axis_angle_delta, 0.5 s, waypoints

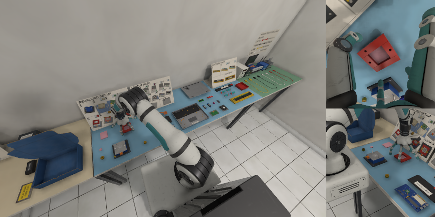R 616 273 45, 0 0 -100, -100 -6 0, 142, tips 0 -76 147, 112 -36 130, 47 65 147, -47 65 147, -113 -36 129. Base. Camera 14 159 916, 59 -25 -77, -39 -92 0

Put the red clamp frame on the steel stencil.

position: 0.0 0.0 -1.8; gripper: 11.9; thumb: 0.0 1.0 0.0; index: 0.0 0.0 0.0; middle: -0.8 -1.2 0.0; ring: 0.7 -1.1 0.0; little: 0.0 0.0 0.0
base: 0.0 0.0 0.0
